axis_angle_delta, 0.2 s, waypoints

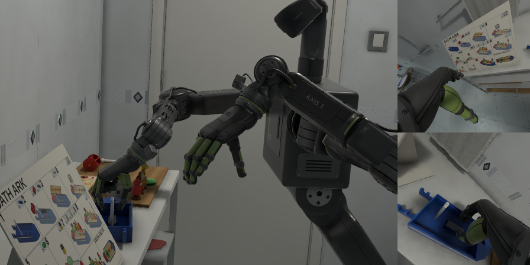R 509 -5 59, 3 2 -100, 100 4 3, 25, tips 15 26 124, 24 66 125, 5 66 125, -10 42 60, -21 40 56. L 296 402 268, -1 0 -100, -94 -35 0, 96, tips 15 12 123, 21 -106 124, 4 -106 125, -13 -107 122, -28 -104 102. Base. Camera 456 1646 613, -10 -97 -21, -99 8 6

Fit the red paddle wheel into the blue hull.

right position: 0.0 0.0 0.0; gripper: 2.5; thumb: 0.0 0.1 0.1; index: 0.0 0.1 0.0; middle: 0.1 0.0 0.1; ring: 0.0 -0.1 0.4; little: 0.0 0.0 0.2
left position: 0.0 0.0 0.0
base: 0.0 0.0 0.0
